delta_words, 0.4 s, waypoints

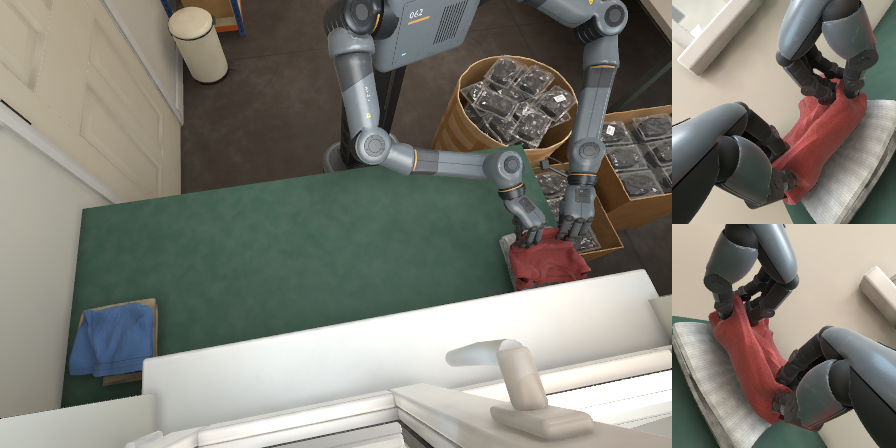R 527 893 323, 8 90 -43, 58 -39 -71, 1, tips 16 41 122, 24 58 125, 6 59 126, -13 51 121. L 640 891 340, 9 90 -43, 25 40 88, 2, tips 16 -40 122, 25 -60 125, 6 -58 126, -13 -51 121. Base. Camera 974, 1 93 38, 100 -1 0

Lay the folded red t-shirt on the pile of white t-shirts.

R left 1 down 1 tipaway 0 close 1t505531484i498479490m500485493r500500500 L near 1 tipnear 1 close 2t506468483i498522490m500515493r500501500 B500500500
